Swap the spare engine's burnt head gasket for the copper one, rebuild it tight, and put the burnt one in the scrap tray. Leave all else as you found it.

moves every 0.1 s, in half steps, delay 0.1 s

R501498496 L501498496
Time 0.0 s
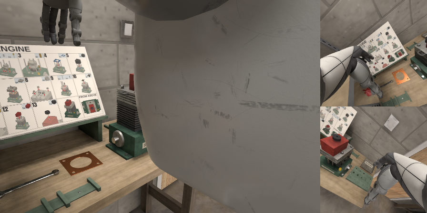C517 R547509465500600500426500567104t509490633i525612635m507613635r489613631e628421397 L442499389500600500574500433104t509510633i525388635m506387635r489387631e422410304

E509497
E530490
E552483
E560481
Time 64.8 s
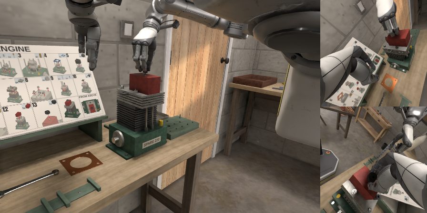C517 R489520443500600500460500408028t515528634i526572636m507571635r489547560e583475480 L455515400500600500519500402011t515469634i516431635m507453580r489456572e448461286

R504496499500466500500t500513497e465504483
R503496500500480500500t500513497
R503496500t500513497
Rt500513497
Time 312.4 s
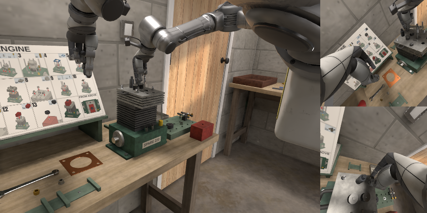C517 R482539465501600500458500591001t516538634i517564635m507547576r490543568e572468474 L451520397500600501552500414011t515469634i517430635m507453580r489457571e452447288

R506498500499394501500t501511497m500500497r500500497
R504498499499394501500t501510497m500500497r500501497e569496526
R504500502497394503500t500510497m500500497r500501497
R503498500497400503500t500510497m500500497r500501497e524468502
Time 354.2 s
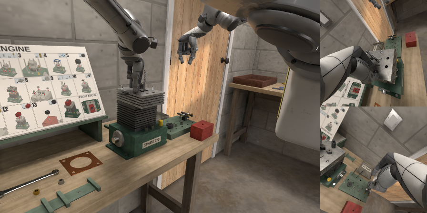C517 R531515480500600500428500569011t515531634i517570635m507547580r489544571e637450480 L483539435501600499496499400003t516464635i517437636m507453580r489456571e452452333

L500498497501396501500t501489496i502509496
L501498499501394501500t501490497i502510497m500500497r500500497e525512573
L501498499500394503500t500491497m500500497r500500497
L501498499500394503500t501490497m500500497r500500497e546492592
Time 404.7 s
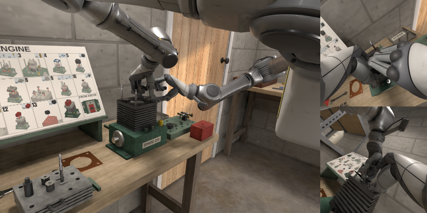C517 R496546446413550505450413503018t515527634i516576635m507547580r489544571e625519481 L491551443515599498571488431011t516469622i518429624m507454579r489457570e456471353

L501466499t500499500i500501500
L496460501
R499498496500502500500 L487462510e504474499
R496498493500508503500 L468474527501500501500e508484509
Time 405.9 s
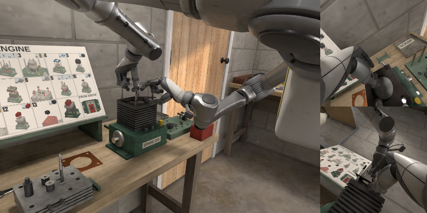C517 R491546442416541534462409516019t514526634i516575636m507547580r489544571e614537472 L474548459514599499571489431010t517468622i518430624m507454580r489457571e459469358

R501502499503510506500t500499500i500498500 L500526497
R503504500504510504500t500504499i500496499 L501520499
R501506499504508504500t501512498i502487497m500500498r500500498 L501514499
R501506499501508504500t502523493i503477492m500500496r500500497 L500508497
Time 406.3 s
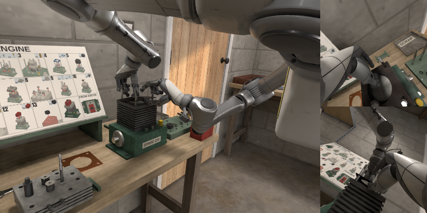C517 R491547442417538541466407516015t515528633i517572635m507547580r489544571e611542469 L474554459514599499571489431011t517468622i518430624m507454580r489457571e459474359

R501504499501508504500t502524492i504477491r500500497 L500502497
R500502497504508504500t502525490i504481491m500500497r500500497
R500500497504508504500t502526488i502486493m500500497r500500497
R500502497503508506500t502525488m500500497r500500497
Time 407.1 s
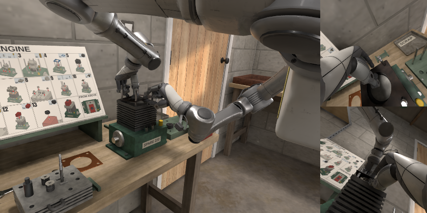C517 R491549442420529553475404516000t517541632i519552630m507547571r489545562e608549462 L474554459514599499571490431011t517469622i518430624m507454580r489457571e459475359

R500508497501508504500t502528486i504480488m500501497r500501498e486508491
Rt502527486e489504494
Rt502527487m500501499r500501499
Rt502526486
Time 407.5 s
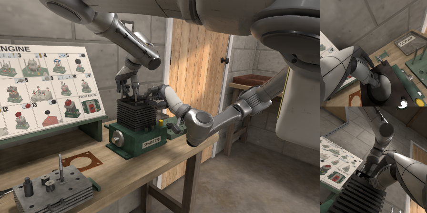C517 R491550442422527556478404517000t517542632i519553630m507548568r489546560e606550461 L474554459514599499571489431011t517469622i518430624m507454580r489457571e459475359

Rt502527486i504479487
Rt502526486 Lt500498500i500502500
Rt502526486 Lt501495500i501505500
Rt502526486 Lt501495500i501505500
Rt502526487 Lt500499500i500503500
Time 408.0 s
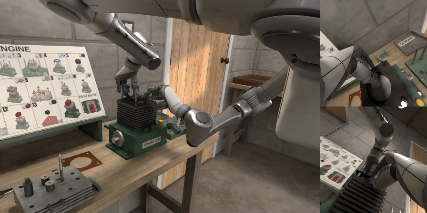C517 R491550442422527556478404517000t517542631i519553630m507549568r489546560e606551461 L474554459514599499571490431007t517466623i518433624m507454580r489457571e459475359

Rt502526487 Lt500497499i500503498m500499499
Rt502526487 Lt501495498i501505497m500500497r500500497
Rt502526487 Lm500500496
Rt502526487 L501498499500502500500t501494498i501506498r500500497
Rt502526487 Lm500500497r500500497
Rt502526487i504478487 Lt500495499m500500497r500500497
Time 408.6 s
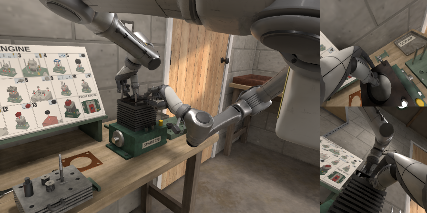C517 R491550442422527556478404517000t517542631i519553630m507549568r489546560e606551461 L474554459514599499571489431006t517465622i518433624m507453576r489456568e459475359

Rt502526487 L500498497500498500500t500495499m500500497r500500497
Rt502526487 Lt500495499m500500497r500499497
Rt502526487
Rt502526487 L501500499t500495499m500499498r500499498
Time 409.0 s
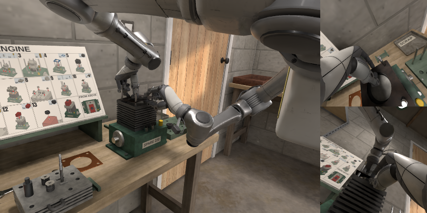C517 R491550442422528556478404517000t517542631i520553630m507549568r489546560e606551461 L474554459514599499571489431006t517465622i518433624m507453572r489456564e459475359

Rt502526487
Rt502526487
Rt502526487
Rt501526487 L501498499
Rt501526487 L501496499501500501500
Rt501526487 L501494499503500503500
Rt501526487 L500492497504500504500
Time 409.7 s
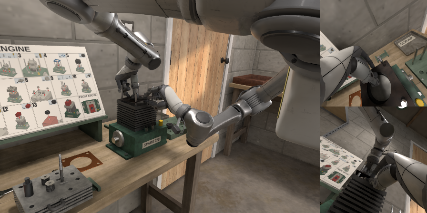C517 R491550442422527556478404517000t517542631i520553630m507549568r489546560e606551461 L474554459514599499572490431006t517465622i518433624m507452570r489455562e459475359

Rt501526487 L502492496504498504500
Rt501526487 L502492496504500504500
Rt501526487 L502490496506500506500
Rt501526487i504478486 L502488496507500507500
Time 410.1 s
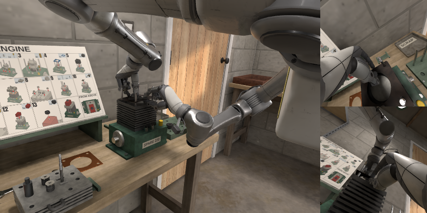C517 R491550442422527556478404517000t517542631i520553630m507549568r489546560e606551461 L474553459510599502572494431003t517463622i519434624m507452570r489455562e459475358

Rt501526487 L502488496506500506500
Rt501526487 L503490497504500504500
Rt501526487i504478487 L503492497504500504500
Rt501526487
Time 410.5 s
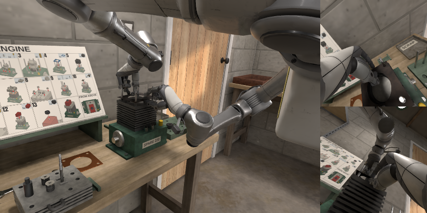C517 R491550442422527556478404517000t517542631i520553630m507549568r489546560e606551461 L474551459506600507572500431003t517463622i519435623m507452570r489455562e458475357

Rt501526487
Rt501526487
Rt501526487
R500498500503502500500t501526487 L500492497
R500488500504502502500t501526487 L500480497
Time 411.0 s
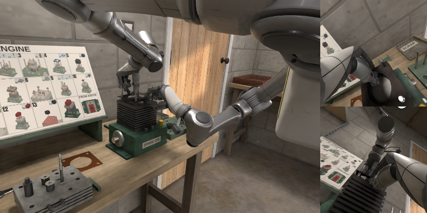C517 R491550442422527556478404516000t517542632i519552630m507549568r489546560e606551461 L474550459505600508572502431003t517463622i519435623m507452570r489455562e458475357

R500478500504502504500t501527487 L503472497e503478500
R500472500504502504500t501527487 L503468497
R500470500504502504500t502527487 L503468497
R500470500504502504500t502528486 L502470496
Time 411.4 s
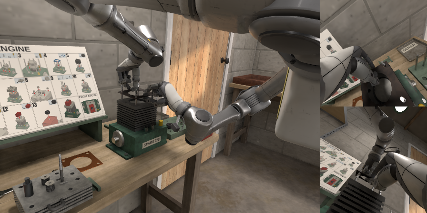C517 R491545442422524558481403514000t517541632i520552630m507549568r489546560e606550461 L474545459505600508572502431003t517463623i519435623m507452570r489455562e458471356

R499472499504502504500t502528486 L502470496
R499472499504502504500t502528486 L502470496
R500470500505502506500t502528486e489490505 L503470497
R500470500505504506500t502528486e487488507 L503470497t500496498m500500499r500499500
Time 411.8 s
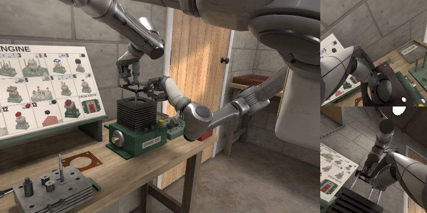C517 R491539442422520559484402512000t517541632i520552630m507549568r489546560e605550461 L474539459505600508572502431003t517463623i519435623m507452570r489455562e458467355

R500472500504504504500t502528486 L502470496
R500472500503502506500t502528486 L502470496
R500472500503502506500t502527486 L501470499
R500472500504502504500t502527486 L503470497
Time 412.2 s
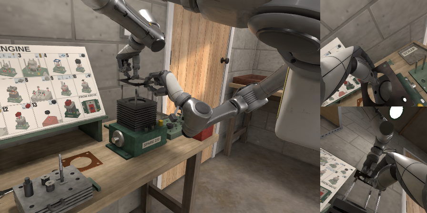C517 R491533442422515561489401510000t517541632i520552630m507549568r489546560e603548462 L474533459505600508572502431003t517463622i519435623m507452569r489454562e458464355

R499478499504502504500t502530486i505476486 L502478496e506484503
R499488499t502530486 L502488496
Rt502530486
Rt503532485
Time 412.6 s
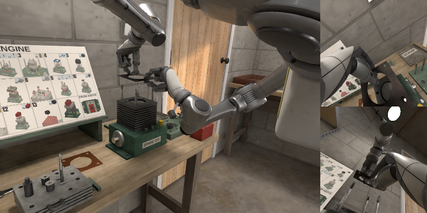C517 R491530442423512562491401508000t517540632i519551630m507549568r489546560e601548462 L474530459505600508572502431003t517463622i519435623m507452569r489454562e459461354

Rt503532484
Rt503532484 Lt500498499i500502500
Rt502532484 Lt500501500i500501500
Rt502532485 Li500499500
Rt502532485
Rt502532484 Lt500502500i500499500
Rt502531485
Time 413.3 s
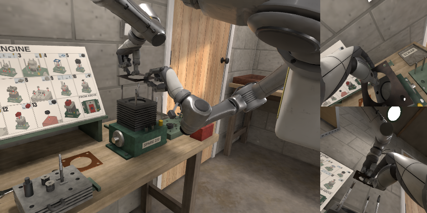C517 R491530442423512562491401508000t517540633i519551630m507549568r489546560e601547462 L474530459505600508572502431005t517464623i518432624m507452569r489454562e459460354

Rt502531485 Lt499505500i499496499m500500501
Rt502531484 Lt499508500i499493499m500501505r500501504
Rt502531484 Lm500500507r500502507
Rt502531484i505476484 Li500498501m500500507r500502507
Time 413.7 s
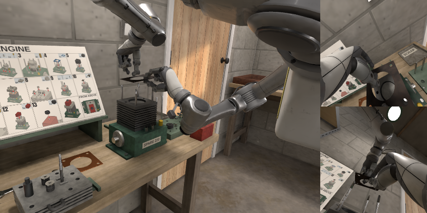C517 R491530443423512562491401508000t517540633i519551631m507549568r489546560e601547462 L474530459505600508572502431012t516469623i518428623m507453571r489455563e459460354

Rt502531485 Li500501501m500500505
Rt502531485 Lm500500503r500500502
Rt502531485
Rt502531485 L501498499500502500500m500500501r500500501
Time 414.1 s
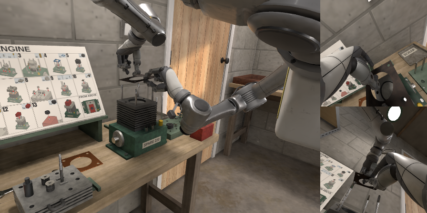C517 R491530443423512562491401508000t517541632i519552631m507549568r489546560e601547462 L474530459505600508572502431017t516473623i517426624m507453579r489457570e459460354

Rt502531485
Rt502531485 L500498497500500500500
Rt502531485 L500488497500498500500
Rt502531485 L501472499
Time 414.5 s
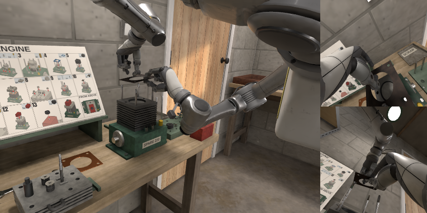C517 R491530442423512562491401508000t517541632i519552631m507549568r489546560e601547462 L474530459505600507572501430017t516473623i517426624m507453580r489457571e459460354

Rt502531485 L499460493
Rt502531485 L495458483
Rt502531485 L485460464
Rt502531485 L473466443e479476443
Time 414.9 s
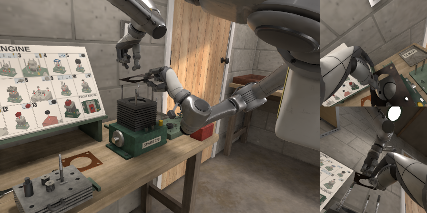C517 R491530443423512562491401508000t517541632i519552631m507549568r489546560e601547462 L474523457505600507572502431017t516473623i517426624m507453580r489457571e459457352

Rt502531485 L464474421e474480429
Rt502531485 L462484407e470488413
Rt502531485 L469506403t501496500i501504500e471500414
Rt502531485 L479532405496500501500t500497499i500503499
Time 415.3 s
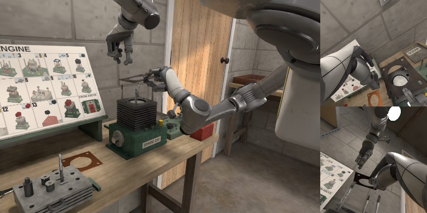C517 R491530442423512562491401508000t517541632i519552631m507549568r489546560e601547462 L467518443505600508572502431017t516473623i517426624m507453580r489457571e453452337

Rt502531485 L486552409494500503500t500499500i500501500
Rt502530485 L490562413494500503500t500499500i500501500
R508494509501500501500t502530485 L494566415494500503500t500496499i500504499m500500499r500500499
R518486525503500503500t502530485 L494568415494500503500t500499500i500501500m500500501r500500501
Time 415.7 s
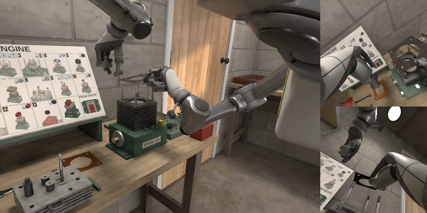C517 R491530442423512562491401508000t517541632i519552631m507549568r489546560e601547462 L463527423503600506572502431013t516470622i518429624m507453580r489457571e448457321

R527480540506500506500t502531485e530472529 L494566418494500503500r500500501e489530447
R531476548507500507500t502530485i505475483e534466533 L494562421494500503500t500501501
R533476552506500506500t502530485e537468531 L496552432494500503500
R528478553504500507500t502530485e536470526 L497540450
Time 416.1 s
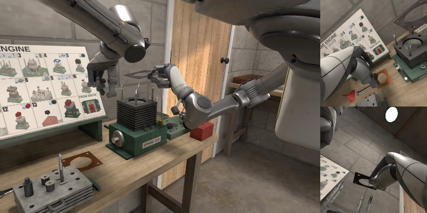C517 R495527450422508562494400505000t517541632i519551631m507549568r489546560e607543467 L461541406501600502572501431011t516469622i518430624m507453581r489457572e445463308

R525482556500500503500t502531485e538468525 L499524470497500500500
R521486560494502494500t502531485e538466525
R518488566489502486500t502530485e542462527 L503500497
R516490573485500481500t502530485e545454527
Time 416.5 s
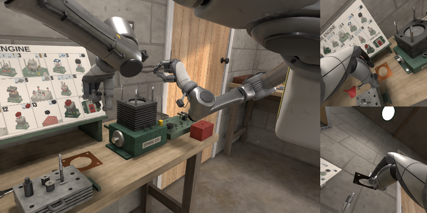C517 R500523462422508562494400505000t517541632i519551631m507549568r489546560e616536473 L460548399500600500572500431011t516469623i518430624m507453581r489457572e445467303

R515492577484500480500t502530485e546450525
R513492578484500480500t502530485e542446524
R512492580484500480500t502530485e540444522
R512494580484500480500t502530485e538444519
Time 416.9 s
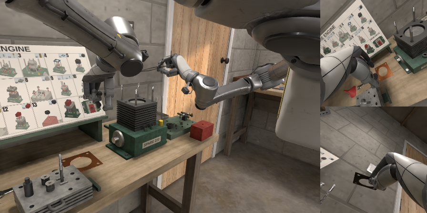C517 R503523480425529560478404518000t517540632i519551631m507549568r489546560e628522480 L460547399500600500572500431011t516469623i518430624m507453581r489457572e445467303

R511496581482502478500t502530485e533444518
R508502581482502478500t502530485e525446515
R505512578481500477500t502530485 L500498497
R501520574477498478500t502530485
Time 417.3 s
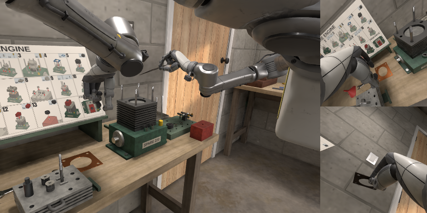C517 R505524495430545556465411529000t517540632i519551631m507549568r489546560e633513482 L460547399500600500572500431011t516469623i518430624m507453581r489457572e445467303

R495532568472496479500t502530485
R490542562471496481500t502530485
R487552559469496479500t502530485 L501498499
R484558556468496481500t502530485e474478508
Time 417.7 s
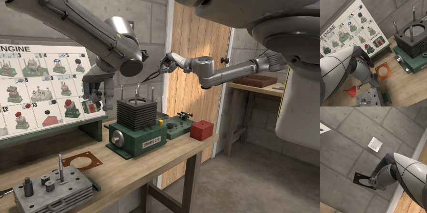C517 R504531510437565544452424543000t517541632i519551631m507549568r489546560e635507484 L460547399500600500572500431011t516469623i518430624m507453581r489457572e445466303

R483560555468494481500t502530485
R483562555468494481500t502530485
R483560549468496481500t502530485
R486556541468496481500t502530485
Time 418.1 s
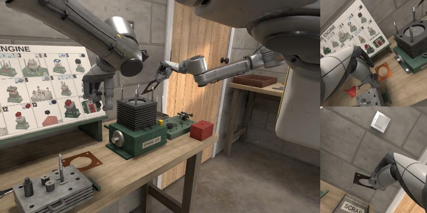C517 R500545522446581524440444557000t517541632i519551631m507549568r489546560e629503485 L460547399500600500572500431011t516469623i518430624m507453581r489457572e445466303

R489550532476496484500t502530485
R492548524486498491500t502530485
R495552515494500494500t502530485
R498558510t502530485
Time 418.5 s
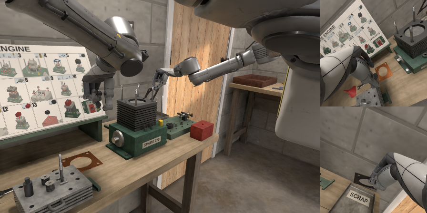C517 R498557529455589507433461564000t517541632i519551631m507549568r489546560e620499486 L460547399500600500572500431011t516469623i518430624m507453581r489457572e445466303

R500562503t502530485
R500562500t502530485
R501556499501500501500t502530485
R500548497503500503500t502530486
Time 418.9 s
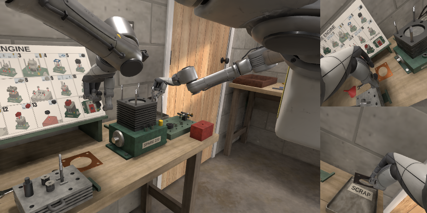C517 R498571530456590506433463564000t517541632i519551631m507549568r489546560e617510484 L460547399500600500572500431011t516469623i518430624m507453581r489457572e445466303

R499540496507500507500t502530486
R500532497512500513500t502530486
R502528493514500515500t502530485
R509528489514500515500t502531485
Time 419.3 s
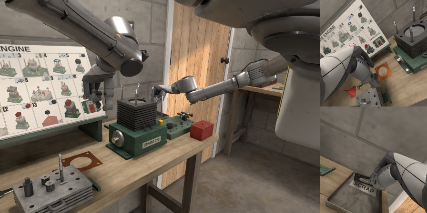C517 R497580530452587510434457562000t517540633i520551630m507549568r489546560e617525479 L460547399500600500572500431011t516469623i518430624m507453581r489457572e445466303

R513524488514502515500t502531485
R517524489511502512500t502531485
R513520493507502507500t502531485
Rt502532485
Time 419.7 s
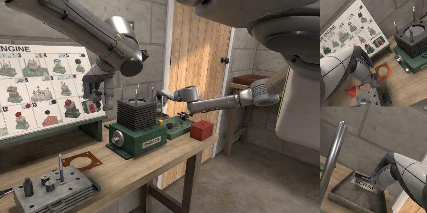C517 R499585528444581517439446558000t517540633i520551630m507549568r489546560e620544467 L460547399500600500572500431011t516469623i518430624m507453581r489457572e445466303

Rt503532484
Rt503532484
R501500499t503532484
Rt503532484
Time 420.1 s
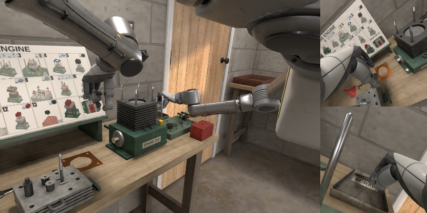C517 R500586528443580519440444557000t517539633i520550630m507549568r489546560e619548464 L460547399500600500572500431011t516469623i518430624m507453581r489457572e445466303

R500500500500500500500t503532484i505476484
Rt503532484
Rt503532484
Rt503532484
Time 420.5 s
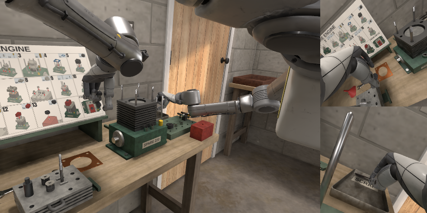C517 R500586528443580519441444557000t517539633i520550630m507549568r489546560e619549464 L460547399500600500572500431011t516469623i518430624m507453581r489457572e445466303

Rt503532484 L501500501
Rt503532484
Rt502525490i504482489 L501498499
R500500503t500509497i501494497
R497502506t500499500i500501500 L501498499
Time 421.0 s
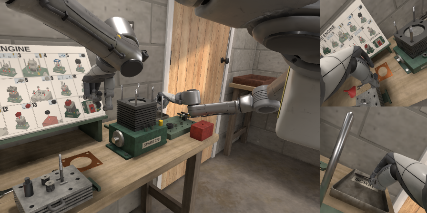C517 R500586528443580519441443557000t517539633i519551630m507549568r489546560e619549464 L460547399500600500572500431011t516469623i518430624m507453581r489457572e445467303

R497504506
R499502501i500501500
R501502499t500500499i500501500
R500502497t500498499i500504500
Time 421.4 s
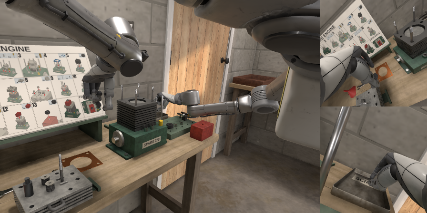C517 R499587529443580519440444557000t516536634i520552630m507549568r489546560e618549463 L460547399500600500572500431011t516469623i518430624m507453581r489457572e445467303

R499504499499500499500t499497499i499505501
R500504500497500497500
R500504500497500497500i500500501
R501506499497500497500i500499500
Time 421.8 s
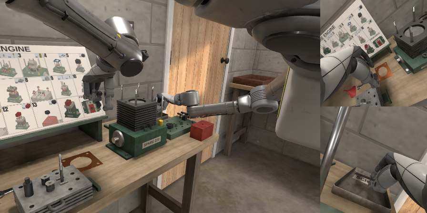C517 R499589530444581518440445558003t516533633i519556631m507549568r489546560e617549464 L460547399500600500572500431011t516469623i518430624m507453581r489457572e445466303

R501510499494498494500
R500510500493500493500t499498501i499504501m500500502r500499503
R497508500490500490500i498509503m500501504r500499506
R499510499488500487500t499497502i498512504m500500506r500499506
